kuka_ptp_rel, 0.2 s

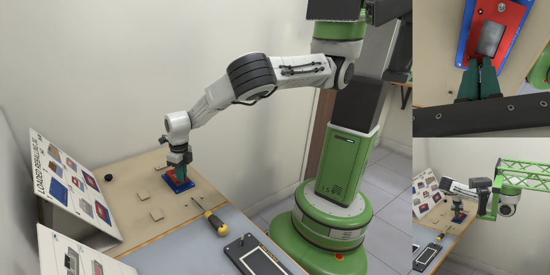R joints 2 101 126 108 91 53 -33, 719 -323 44, 0 0 -100, -96 -28 0, 8. Torso joints 474. Base. Camera 1189 316 630, -61 -64 -47, -71 70 -3

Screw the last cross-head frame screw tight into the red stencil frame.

PTP_REL {A1 -0.08, A2 -0.10, A3 -0.12, A4 0.01, A5 0.15, A6 0.06, A7 22.58}
GRIP(0.2)
